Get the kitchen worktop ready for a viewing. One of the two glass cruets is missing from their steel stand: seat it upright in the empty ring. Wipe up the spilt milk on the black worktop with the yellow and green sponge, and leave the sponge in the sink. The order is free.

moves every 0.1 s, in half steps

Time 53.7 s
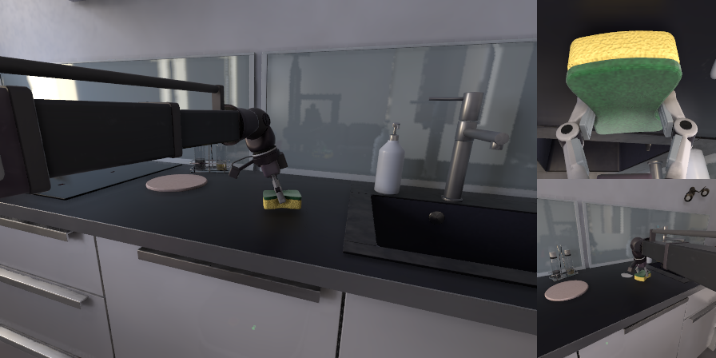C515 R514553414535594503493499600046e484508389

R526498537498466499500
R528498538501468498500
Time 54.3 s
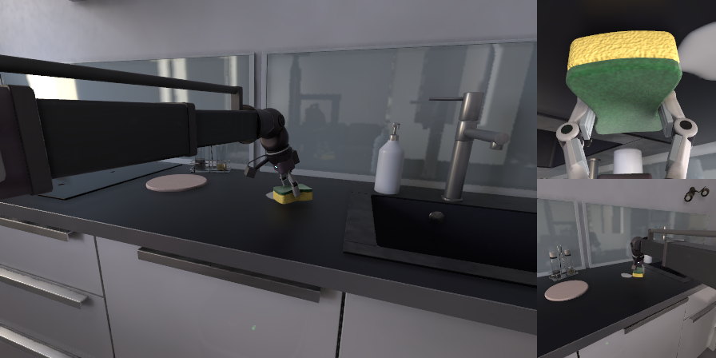C515 R522553425533593514460500592046e492508396

R509500513501488498500
R504500506
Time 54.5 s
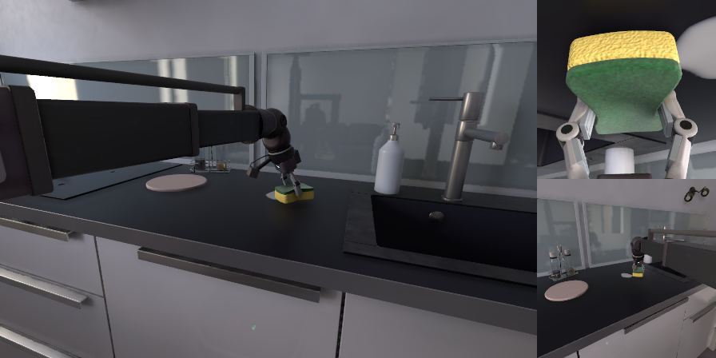C515 R522553426533593516457500590046e494508397

hold
hold
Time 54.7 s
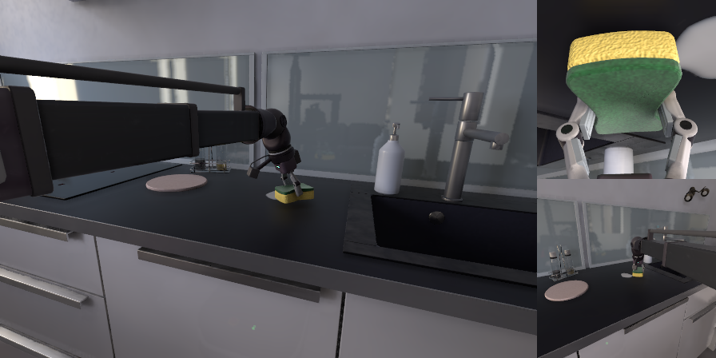C515 R522553426534593516457500590046e494508397

R500500500
R500510500e502508501
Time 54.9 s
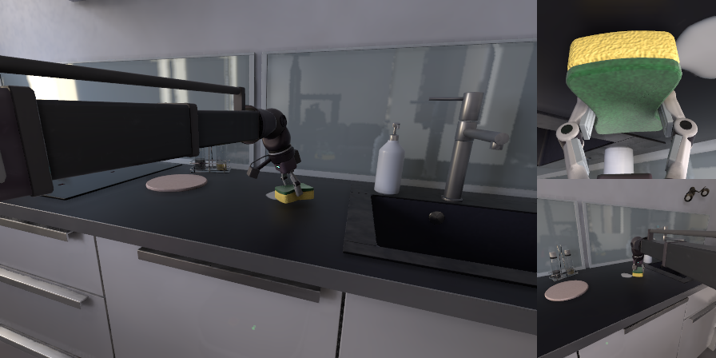C515 R522553426534593516457500590046e494508397

R500522500e502522501
R500530500e500530500
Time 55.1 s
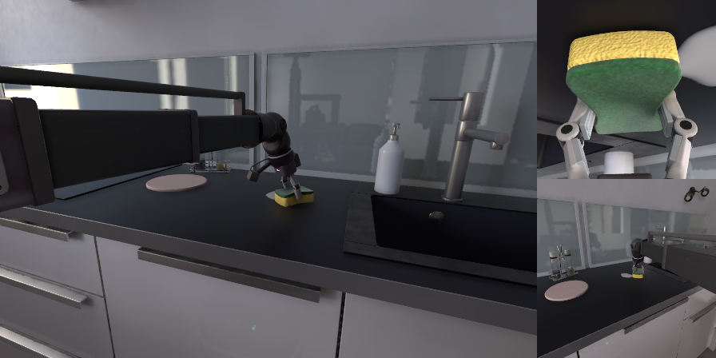C515 R522556426534593516457500590046e494510397

R500526500e500526500
R500514500e500514500
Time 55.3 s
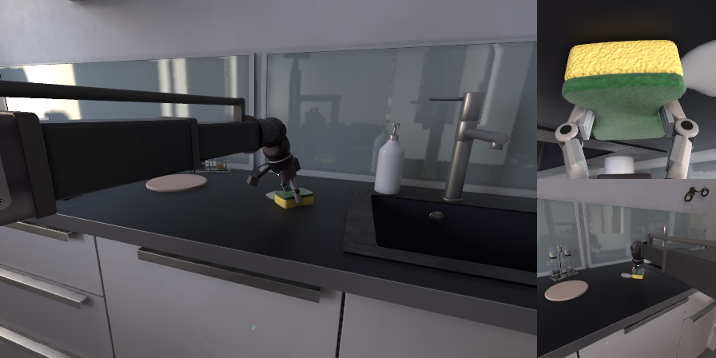C515 R522559426534593516457500590047e494513397

R499504502499500502497
hold
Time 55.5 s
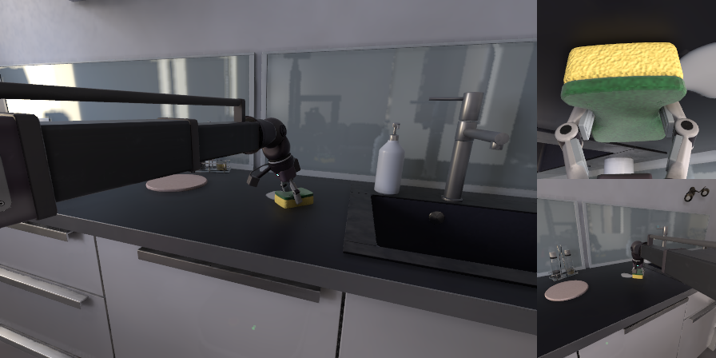C515 R522559426533593516457500590047e494513397

hold
R500502500
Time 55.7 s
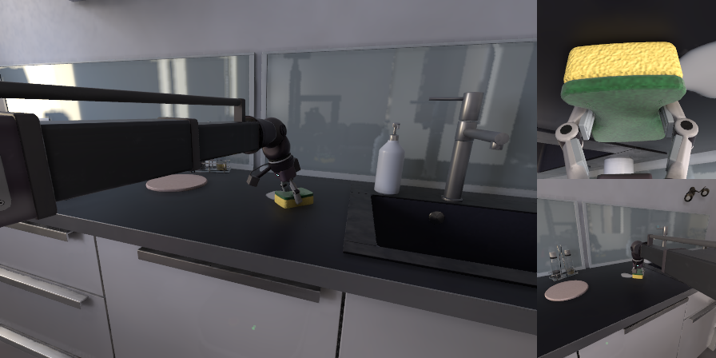C515 R522559426533593516457500590047e494513397

hold
hold
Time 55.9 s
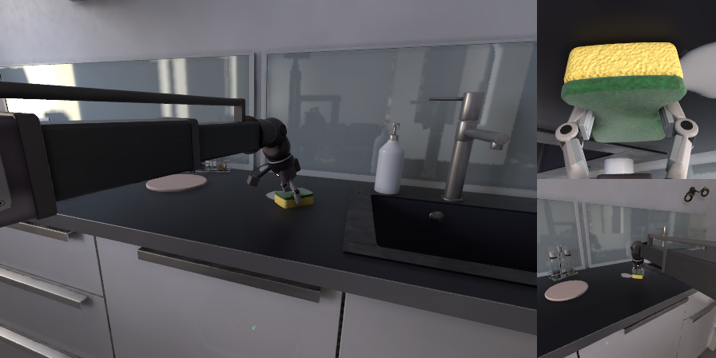C515 R522559426533593516457500590047e494513397

R496502513
R489502528
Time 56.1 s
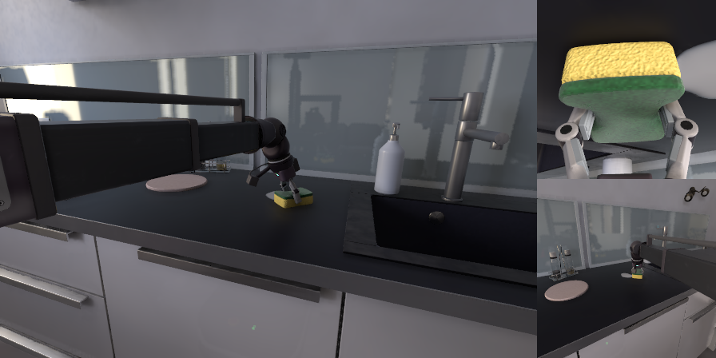C515 R522559428533593516457500590047e494513398

R482502542
R476500553
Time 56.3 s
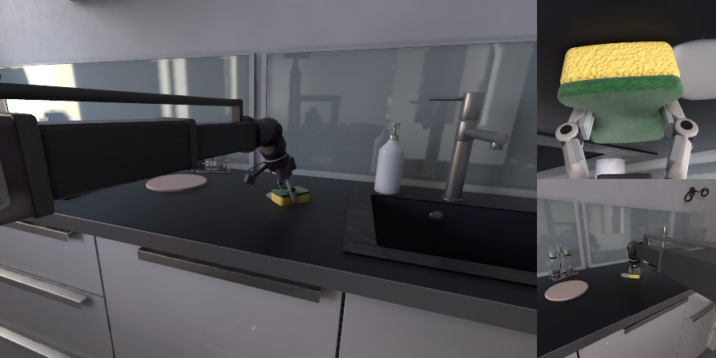C515 R519559432533593515457500590047e492514402

R474500558
R474500558
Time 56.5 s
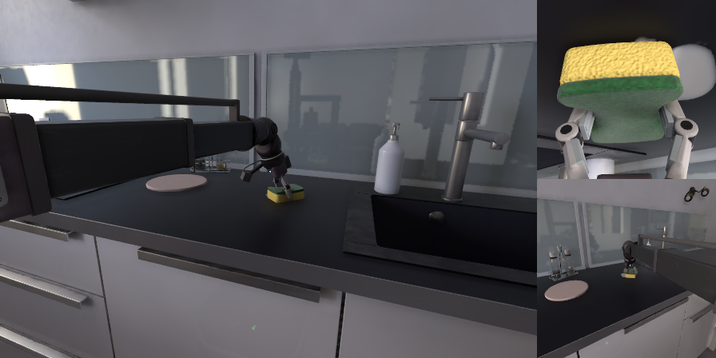C515 R516559438533593515457500590047e490513407

R475500557
R475502557
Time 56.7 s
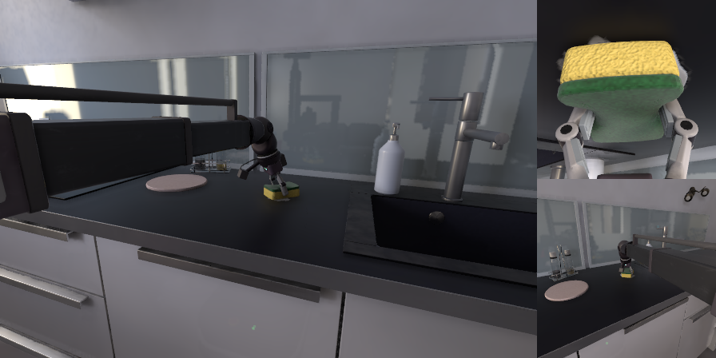C515 R514559444533593515457500590047e487513413

R475502557
R475502557
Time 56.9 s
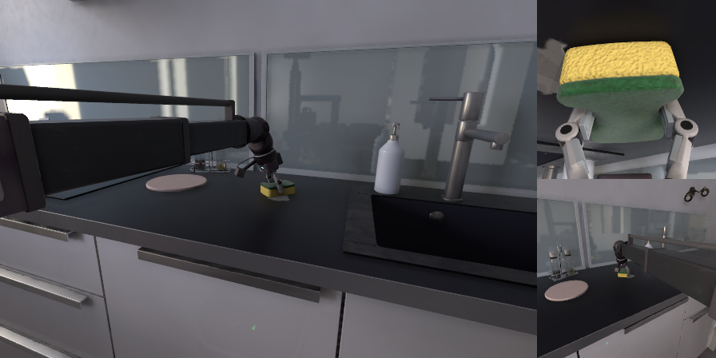C515 R511559450533593515457500590047e485514419

R469500554
R467500544
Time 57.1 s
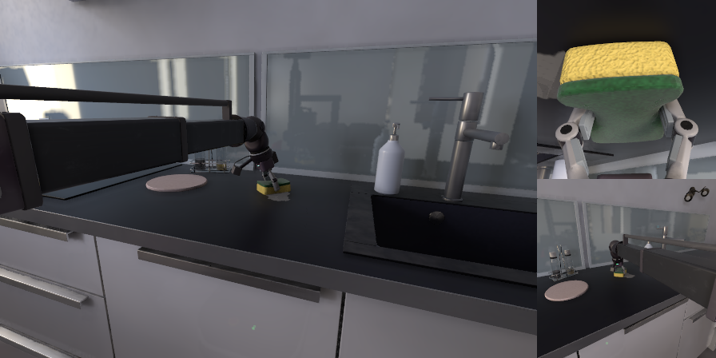C515 R508559455533593515457500590047e483513424

R478502509
R493502470
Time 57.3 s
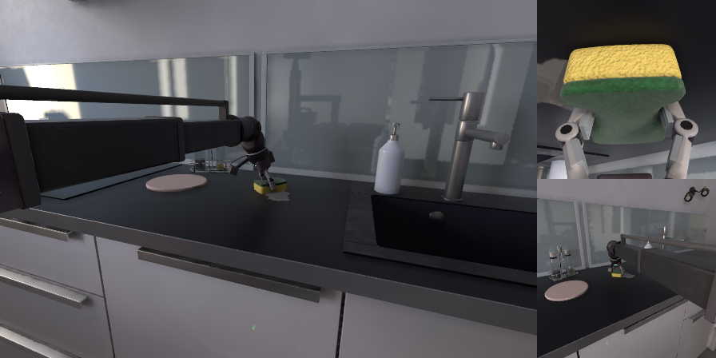C515 R506559455533593515457500590047e480513425

R509500449
R521500443
